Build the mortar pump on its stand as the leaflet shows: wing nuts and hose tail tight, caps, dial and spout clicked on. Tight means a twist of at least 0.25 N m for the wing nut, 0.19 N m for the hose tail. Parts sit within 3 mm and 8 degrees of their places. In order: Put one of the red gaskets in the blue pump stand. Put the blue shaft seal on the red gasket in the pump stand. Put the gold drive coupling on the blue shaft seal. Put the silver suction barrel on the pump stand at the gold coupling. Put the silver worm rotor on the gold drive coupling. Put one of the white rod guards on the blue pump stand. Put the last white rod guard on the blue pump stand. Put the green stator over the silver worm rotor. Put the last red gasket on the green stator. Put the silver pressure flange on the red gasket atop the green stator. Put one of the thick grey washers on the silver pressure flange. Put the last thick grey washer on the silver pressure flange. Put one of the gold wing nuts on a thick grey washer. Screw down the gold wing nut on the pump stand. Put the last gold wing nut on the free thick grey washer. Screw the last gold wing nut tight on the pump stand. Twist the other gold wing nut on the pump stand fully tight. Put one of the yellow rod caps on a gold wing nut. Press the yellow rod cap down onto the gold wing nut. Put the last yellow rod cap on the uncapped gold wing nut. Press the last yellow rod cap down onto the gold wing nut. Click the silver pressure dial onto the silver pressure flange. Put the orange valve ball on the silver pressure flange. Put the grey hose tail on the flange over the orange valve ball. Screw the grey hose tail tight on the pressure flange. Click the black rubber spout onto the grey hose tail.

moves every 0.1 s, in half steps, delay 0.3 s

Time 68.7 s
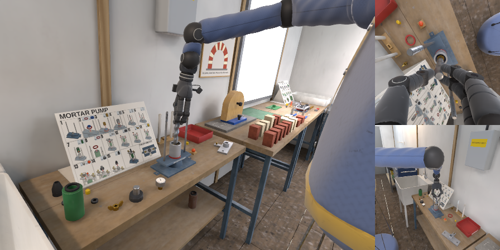C519 R495571478488599505530508405012t500482676i515516678m485517677e604448497

R499498497
R502500497
R502504497
R502506497
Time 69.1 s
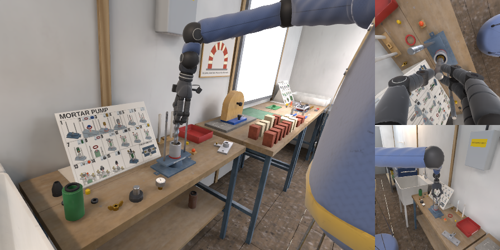C519 R495571478489599505531508405012t500482676i515516678m485517677e603448497

R499506497
R499504497
R499504497
R499504497
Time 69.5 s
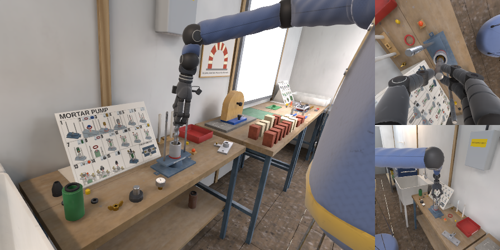C519 R496573478489599504532508405012t500482676i515516678m485517677e602449497

R502502497
R502494497
hold
hold
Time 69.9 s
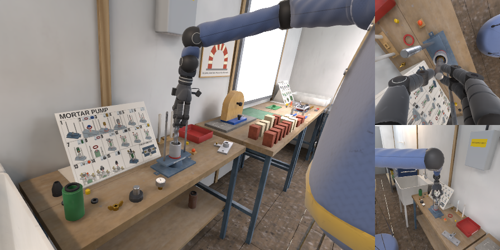C519 R495575478489599504532508405012t500482676i515516678m485517677e602450497

hold
hold
hold
R501498498t500508497i500492497m500493498
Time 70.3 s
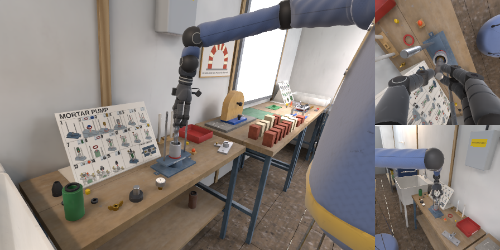C519 R495575478489599504532508405012t500482676i515516678m485517677e602450497

Rt500502499i500498499m500498499
Rt500499500i500501500m500501500
Rt500498500i500502500m500502500
Rt500497500i500503500m500503500
Rm500503500
R500496496i500502500
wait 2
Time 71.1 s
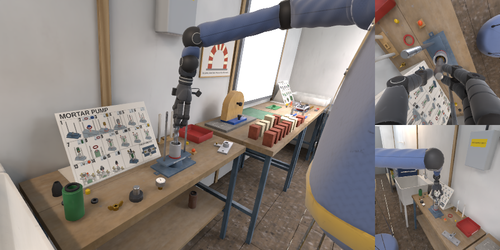C519 R495575478489599504532508405019t500478676i515519678m485520678e602451497

Ri500502500
hold
Rt500499500
Rm500501500
R499492497t500494500i500505499m500505500
R499474497t500495501i500505500
R499450497m500504500
